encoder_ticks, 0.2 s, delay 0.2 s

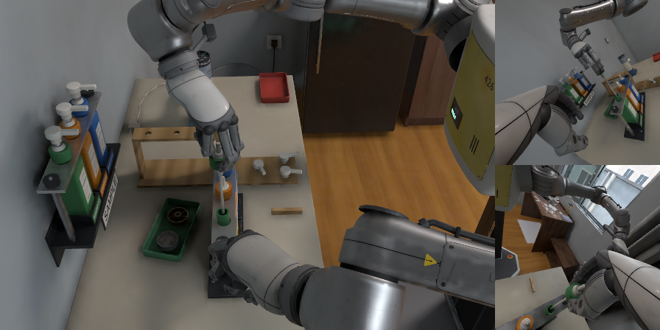R joints 106 14 -63 49 131 -89 -64, 621 168 1100, -2 2 -100, -60 80 3, 25, tips 15 30 134, 26 71 135, 6 71 135, -11 47 60. L joints 84 106 -80 114 143 -30 -42, 587 394 1064, 30 -30 -91, -64 64 -42, 30, tips 15 -28 134, 26 -73 135, 7 -74 135, -11 -43 71. Torso joints 638. Base. Camera 575 807 1638, 0 -75 -66, -100 2 -2
3251,2212,1329,2607,3539,1035,1318,25,15,30,134,26,71,135,6,71,135,-11,47,60,3002,3251,1136,3346,3672,1704,1573,30,15,-28,134,26,-73,135,7,-74,135,-11,-43,71,638,0,0,2048

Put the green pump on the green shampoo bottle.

3174,2221,1274,2695,3518,1127,1303,10,16,51,128,24,60,132,6,62,131,-11,46,60,3001,3251,1136,3346,3673,1705,1572,30,14,-27,134,26,-73,135,7,-74,135,-11,-43,71,638,0,0,2048
